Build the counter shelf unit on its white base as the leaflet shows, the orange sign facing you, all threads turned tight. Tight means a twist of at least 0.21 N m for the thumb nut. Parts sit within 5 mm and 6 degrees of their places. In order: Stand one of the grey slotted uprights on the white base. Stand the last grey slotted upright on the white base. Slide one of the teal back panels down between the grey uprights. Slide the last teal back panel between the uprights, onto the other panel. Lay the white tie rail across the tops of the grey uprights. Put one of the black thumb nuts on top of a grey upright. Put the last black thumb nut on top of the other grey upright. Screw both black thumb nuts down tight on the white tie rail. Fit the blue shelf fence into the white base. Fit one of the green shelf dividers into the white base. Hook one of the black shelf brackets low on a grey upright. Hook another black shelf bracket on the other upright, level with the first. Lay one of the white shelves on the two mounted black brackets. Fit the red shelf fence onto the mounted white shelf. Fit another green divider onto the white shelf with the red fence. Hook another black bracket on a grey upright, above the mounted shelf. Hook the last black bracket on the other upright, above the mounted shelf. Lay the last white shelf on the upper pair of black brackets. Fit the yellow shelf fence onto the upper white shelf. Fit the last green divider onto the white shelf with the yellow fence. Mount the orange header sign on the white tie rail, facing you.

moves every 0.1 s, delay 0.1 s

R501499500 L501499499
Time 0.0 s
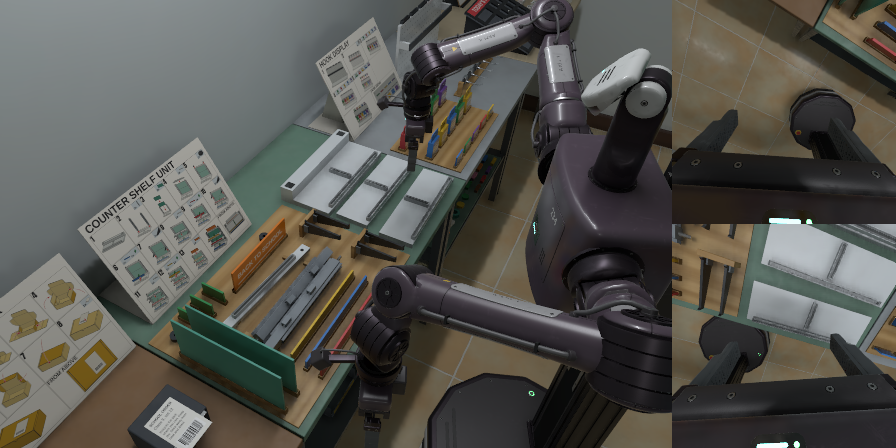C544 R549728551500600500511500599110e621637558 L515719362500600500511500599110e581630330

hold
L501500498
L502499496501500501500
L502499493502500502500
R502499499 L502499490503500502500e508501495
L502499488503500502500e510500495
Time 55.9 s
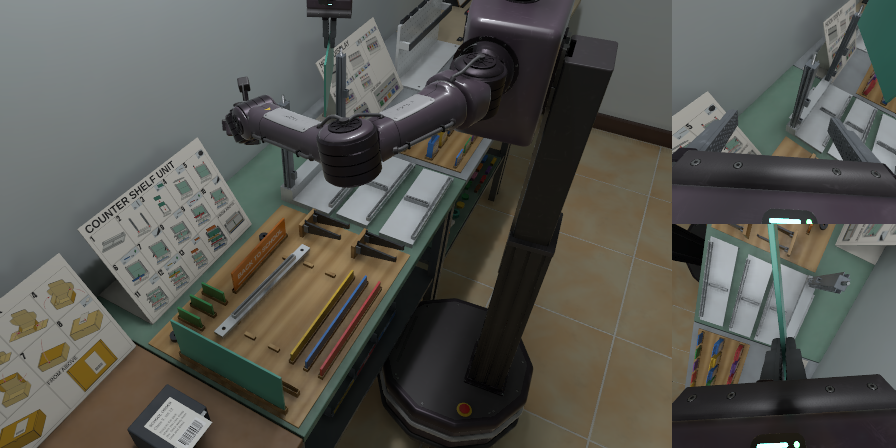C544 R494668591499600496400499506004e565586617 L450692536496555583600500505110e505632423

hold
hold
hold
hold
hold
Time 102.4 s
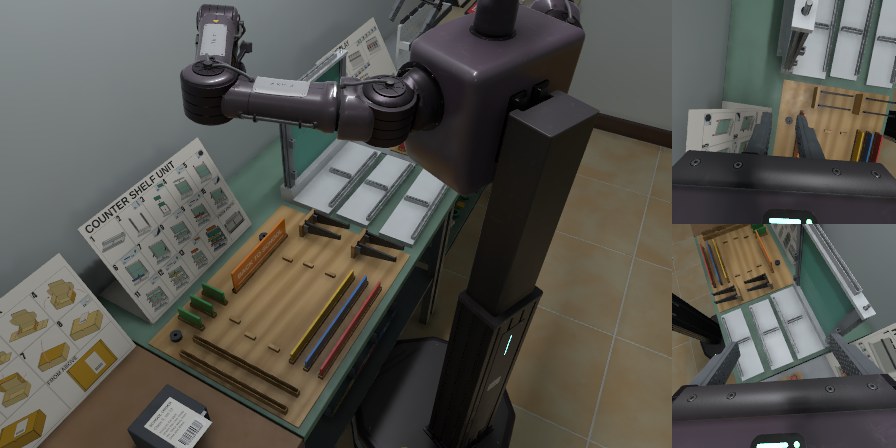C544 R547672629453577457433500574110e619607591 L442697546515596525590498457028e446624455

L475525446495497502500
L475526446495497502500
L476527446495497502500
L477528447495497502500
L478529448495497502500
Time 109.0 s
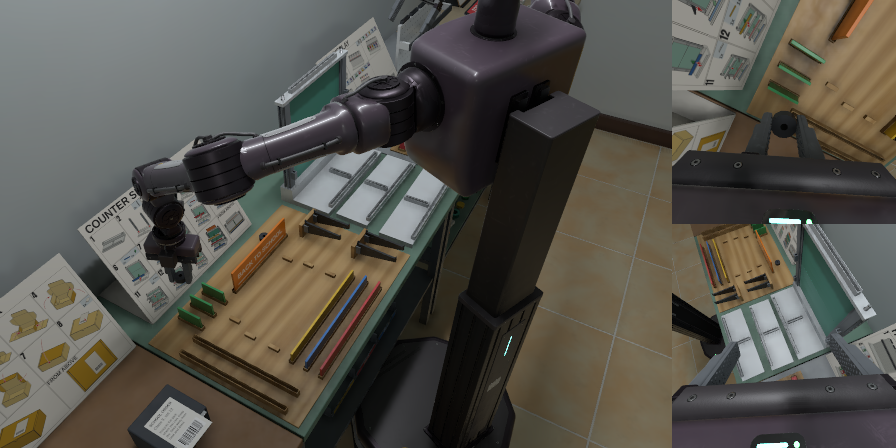C544 R547672629453577457433500574110e618607591 L411743463497600498600502493028e455634417

L529477551499491503500
L529482553500490503500
L530485553501489503500
L529486553502489504500e487499533
L526485553504488504500e489498533
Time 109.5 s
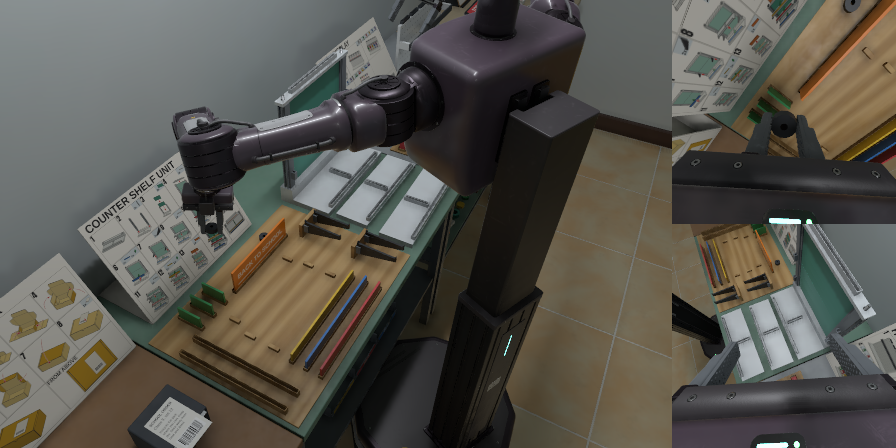C544 R547672629453577457433500574110e619607591 L425734489492600496599508510028e451634425

L523484551507488504500e491497531
L520486543509491503500e495498520
L514487534510493502500
L510493522508496500500
L506498512506499500500
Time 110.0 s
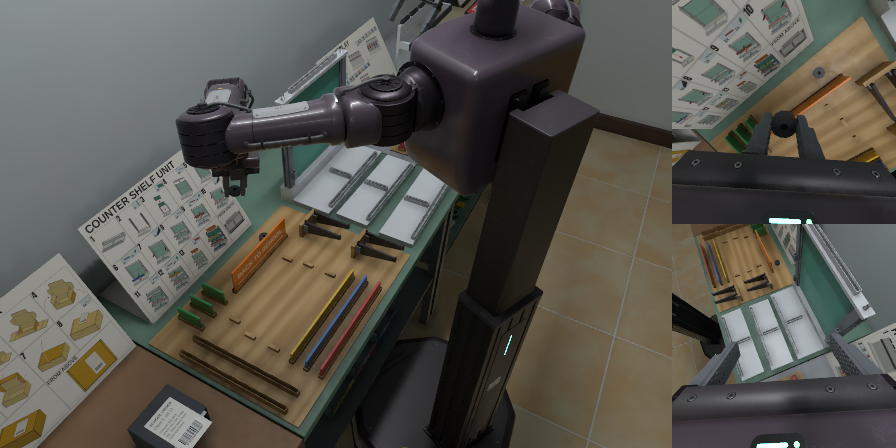C544 R547672629453577457433500574110e619607591 L435727513486599508595511529028e447633437

L503499506
hold
hold
hold
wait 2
L500500498
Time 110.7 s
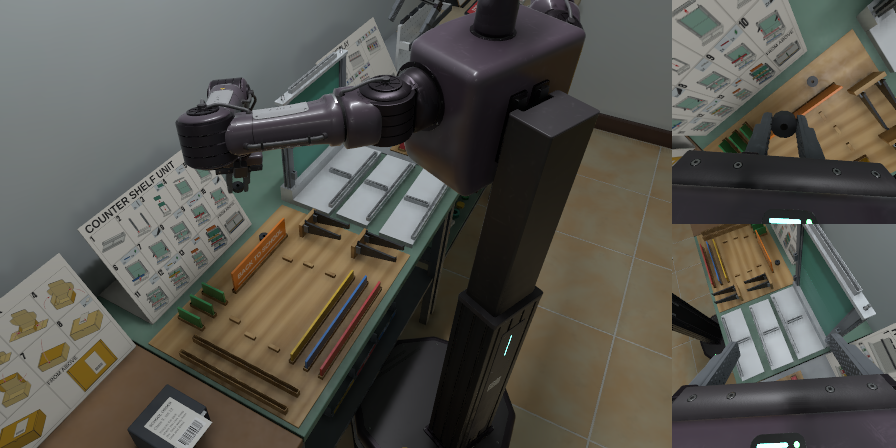C544 R547672629453577457433500574110e619607591 L436727515486598512595510530028e447634437

hold
L501500498
hold
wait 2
B500501503
B500504512
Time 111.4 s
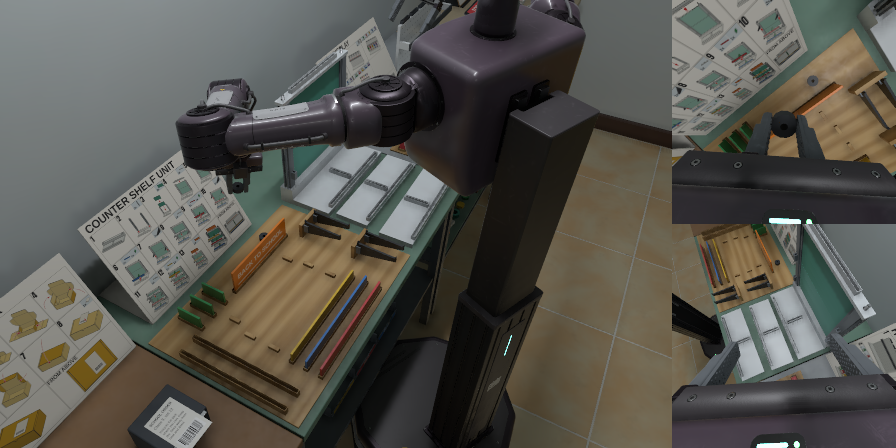C544 R546672629453577456433500574110e618607591 L436727515486598512595510530028e447634436

B499508525
B498513538
B497517550
B497520559
B497522566
